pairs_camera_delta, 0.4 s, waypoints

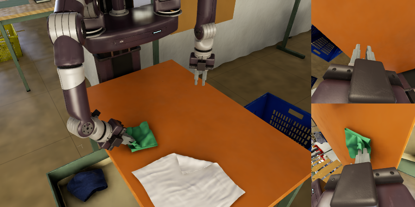R -95 135 895, 57 31 76, -59 80 12, 3. L 188 -94 1030, 3 78 62, -98 -11 18, 20. Base. Camera 1481, -3 -79 -62

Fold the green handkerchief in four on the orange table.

R: position x=+0 y=+0 z=+0 rotation rx=+0.1 ry=+0.0 rz=+0.0 grip=+21 | L: position x=+0 y=+0 z=+0 rotation rx=+0.0 ry=+0.0 rz=+0.0 | base forward=+0 left=+0 turn_left=+0.0
